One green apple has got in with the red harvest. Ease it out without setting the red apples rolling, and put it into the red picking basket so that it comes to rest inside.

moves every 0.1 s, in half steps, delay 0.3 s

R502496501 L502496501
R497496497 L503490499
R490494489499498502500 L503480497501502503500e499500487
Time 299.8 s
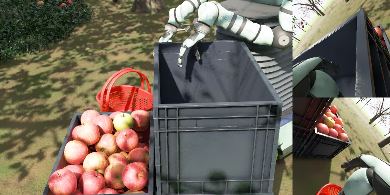C526 R514660698500600500421500439081t513490603i518589604m503590605e582587757 L534633605500600500579500561081t513510603i518411604m503411605e622613605

R475492476499494502500 L505462493503506508500e499500467
R460488461499490502500 L508442491506510511500e499498452
R444486448498488504500 L512424481507514514500e498492434
R433484438498486504500 L519412467509516515500e501486413
R430482430498484504500 L525414452510518517500e511482409
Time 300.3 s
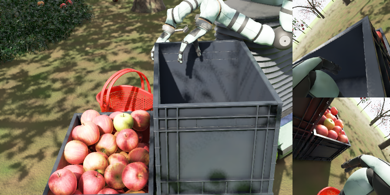C526 R510659694499600500423499436081t513490603i518589604m503590605e579589757 L534627604496600502581502559081t513510603i518411604m503411605e622613602

R431482429498484504500 L531422439510518517500e527484422
R431482427498484506500 L536434426510518517500e542482427
R435482424498484506500 L539446419510518517500
R437482423498484504500 L539454415510518517500
R438482421497484503500 L540456413510518517500
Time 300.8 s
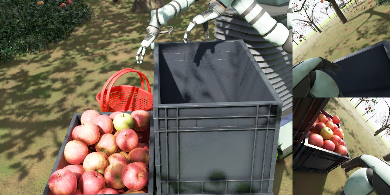C526 R490656676496600498433496426081t513490603i518589604m503590605e556596750 L540605592482598512589511545081t513510603i518411604m503411605e625609581

R442484418496484505500 L540456413510518517500
R446484413498484506500 L540458413510518517500e568466464
R451486411498484504500 L538462418510516517500e553474477
R456488409497484503500 L533466429509512515500e538478484
R464488408496484505500 L525474448506510511500
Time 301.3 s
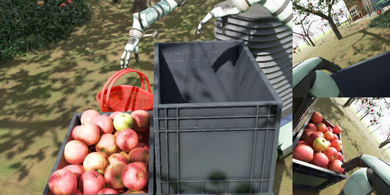C526 R473652653493600495446492417081t513490603i518589604m503590605e533598736 L550593569469592526593522530081t513510603i518411604m503411605e644601562

R471488405498484506500 L516482468503506508500
R479490402498484506500 L509490484501502503500
R486492400498484506500
R494494408498484504500
R504494421497486503500
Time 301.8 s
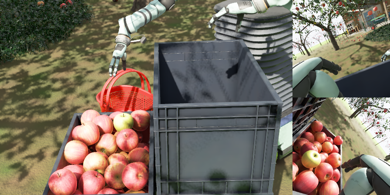C526 R463650630491599492458489410081t513490603i518589604m503590605e517597713 L556586554463586534592531523081t513510603i518411604m503411605e655595558

R506494441497490503500
R504496465
R503496484499498502500
R504496495
R502496501500500500500
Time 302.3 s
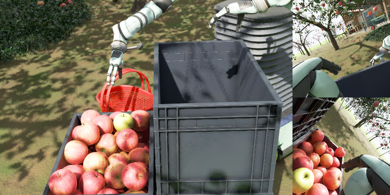C526 R461650605490599489471486405081t513490603i518589604m503590605e512594692 L557586553463586534592531523081t513510603i518411604m503411605e655594557

hold
hold
hold
R503496503
R503494503 L501494503
R503494503
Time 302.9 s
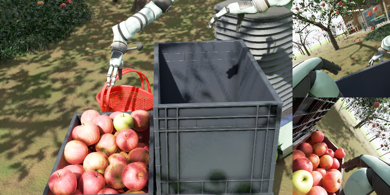C526 R461650604489599489472486405081t513490603i518589604m503590605e512593690 L557586553463586534592531523081t513510603i518411604m503411605e655594557

hold
hold
hold
R502504501e501508492 L502504501e512488483
R503524503501500498500e497528497 L500522500e538468453
R503544503e488550503 L500540500503500499500e546458435
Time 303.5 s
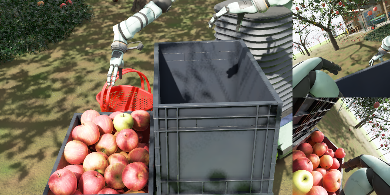C526 R461649604489599489472486405081t513490603i518589604m503590605e512593691 L557585554463586534592531523081t513510603i518411604m503411605e655594557

R502550501e483560508 L500550500e539460436
R500546500500500500500e481560509 L500546500e528460445
R499532502e479556513 L503534503e519460452
R500514500e476552515 L503518503499500502500e510458457
R498494499497500501500e477528512 L503500503498502504500e506446468
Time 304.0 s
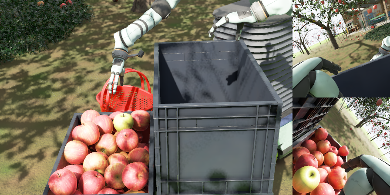C526 R462659605490599489472487405081t513490603i518589604m503590605e510603692 L556594553464586535593530523081t513510603i518411604m503411605e664586546

R498488499e488504503 L503490503e501458483
R502488501499500502500
R504498502
hold
hold
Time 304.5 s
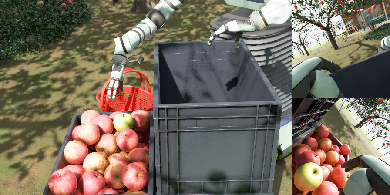C526 R461663604490599489472486405081t513490603i518589604m503590605e505613696 L556599553463586535592531522081t513510603i518411604m503411605e668573536

R501502498499502497500
R502504496498504495500
R504510491498510490500
R506518483500516485500
R504526476500520480500
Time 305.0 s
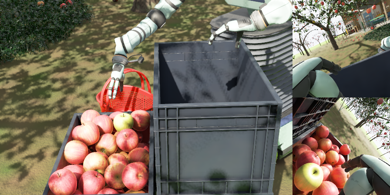C526 R461663604490599489471486405081t513490603i518589604m503590605e505613695 L557599554463586535592531522081t513510603i518411604m503411605e668574536

R504530476497524477500
R505532474498524475500
R507534475498524475500
R508536477498522479500
R508542482500516485500
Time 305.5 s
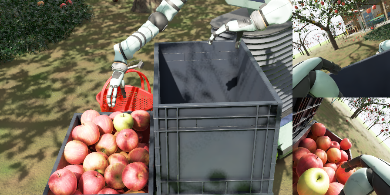C526 R463670599504599488455491411081t513490603i518589604m503590605e507615687 L557599553463586535592531522081t513510603i518411604m503411605e668574536

R508542488500510491500
R509538495
R507536499
R507532499 L501496503
R507526499
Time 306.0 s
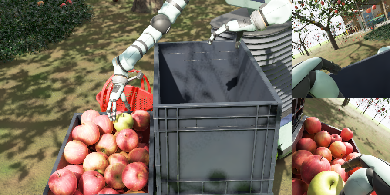C526 R465682592520597485439500420081t513490603i518589604m503590605e510614674 L557599553463586535592531522081t513510603i518411604m503411605e668574537

R504520500
R505510502
R505502502
hold
Rt500503501
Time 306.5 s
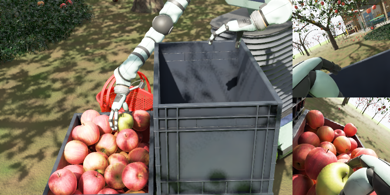C526 R466691591519597485439500421081t513488603i518590604m503590605e512612665 L557599554463586535592531522081t513510603i518411604m503411605e668574536

Rm500498500
Rm500495500
Rt500502501
Rm500495500
Rm500495500
Rm500495500
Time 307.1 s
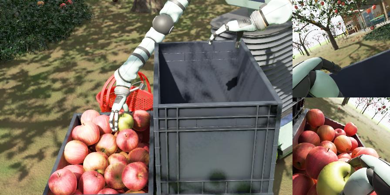C526 R466692591519597485439500421081t513488603i518590604m503588605e512611664 L557599554463586535592531522081t513510603i518411604m503411605e668574536

Rm500495500
Rm500495500
Rt500505502i500497501m500499500
Rt500513504i500492503m500497500
Rt500522505i499488504m500495500
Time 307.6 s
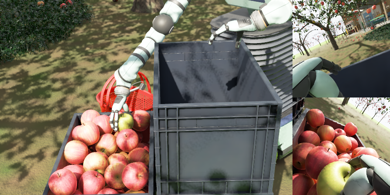C526 R466692591519597485439500421081t513487602i518590604m503580605e512612664 L557599554463586535592531522081t513510603i518411604m503411605e668574536

Rt500525505i499487504m500493500
Rm500492500
Ri499486503
Rt500522504i499488503
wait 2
R503486503
R503476503
R503462503
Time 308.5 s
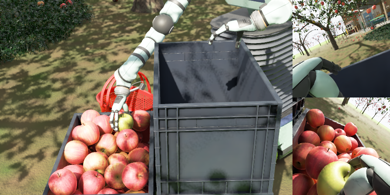C526 R466692591519597485439500421081t513491604i518588605m503580605e512612664 L557599554463586535592531522081t513510603i518411604m503411605e668574536

R502452505
R500436509500500500500
R496422514502502501500
R488412527506506501500
R482410545510510502500t499520503i499486503
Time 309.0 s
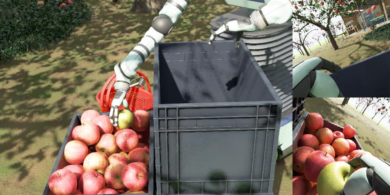C526 R466687591519597485439500421080t513491604i518588605m503580605e511614672 L557599553463586535592531522081t513510603i518411604m503411605e668574536

R483426567512510503500
R487450586512510503500
R493472598514512504500i500489503m501491500
R495486603514512504500
R496494606512512503500
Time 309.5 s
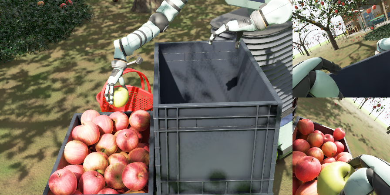C526 R463666599516598490435503424079t513492604i518587605m503580605e507615688 L557599554463586535592531522081t513510603i518411604m503411605e668574536

R496496606512510503500
R498498607514510504500e510486575
R501502606514512504500e513484574
R503506605514512504500t501518503i498487503
R508512604514512504500
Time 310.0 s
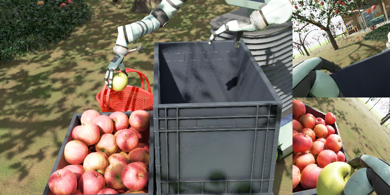C526 R461661630511599500426509433078t512492604i518587605m503579606e510615710 L557599554463586535592531522081t513510603i518411604m503411605e668574536

R511516602514512504500
R515520599514512504500
R519526599514510504500
R525532597511512505500
R529536592511512505500
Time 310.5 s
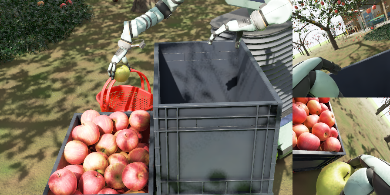C526 R462664656508599510419512443078t513492604i518587605m503579606e516610731 L557599554463586535592531522081t513510603i518411604m503411605e668574536

R530540588514512504500
R532544585514512504500
R536548582514512504500
R539552579514512504500
R541552575513510506500
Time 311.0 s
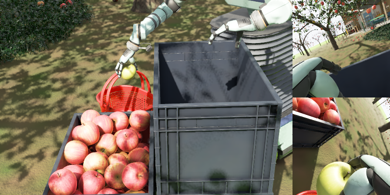C526 R469674685505597522412515455078t513492604i517587605m503579606e529607745 L557599554463586535592531522081t513510603i518411604m503411605e668574536

R538546567511510505500
R532538556509508504500
R522528538507506503500
R513516524
R506504511502502501500
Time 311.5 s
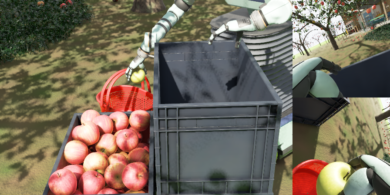C526 R479689707504594533407516466078t513492604i517587605m503579606e543609750 L557599554463586535592531522081t513510603i518411604m503411605e668574536

hold
hold
hold
hold
hold
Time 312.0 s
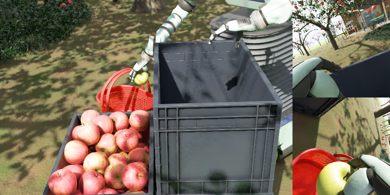C526 R482694713504593536406516470078t513492604i517587605m503579606e547610750 L557599554463586535592531522081t513510603i518411604m503411605e668574536

R501496498
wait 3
R501496498e509510491
Re538532473
R500496500e562548455
Re566552442
Re561548433
